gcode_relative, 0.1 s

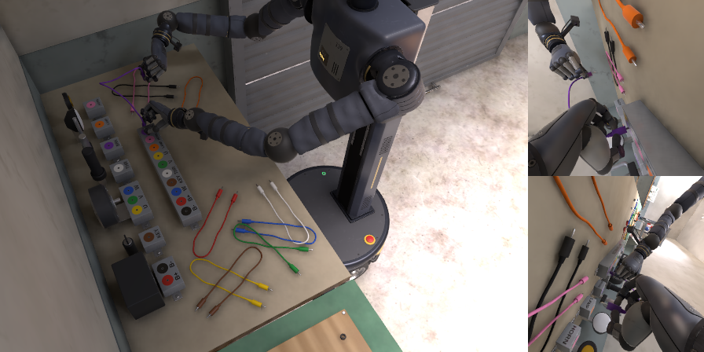R 587 -418 102, 92 15 -36, -17 99 0, 1, tips 18 34 106, 19 56 108, 6 45 63, -10 43 56, -22 42 51. L 651 -243 64, 89 -17 -43, 18 98 -1, 1, tips 17 -35 106, 19 -56 108, 6 -45 62, -11 -44 55, -22 -42 50. Base. Camera 736 825 1214, -25 -51 -82, -90 44 0

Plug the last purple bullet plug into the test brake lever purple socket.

T1 G91 G1 X0.0 Y0.0 Z0.0 A0.0 B0.0 C0.0 S0.0
T2 G91 G1 X0.4 Y1.2 Z-2.6 A0.0 B0.0 C0.0 S0.0
T2 M100 (thumb) 0.4 -2.5 -2.5
T2 M100 (index) 0.5 2.0 -2.5
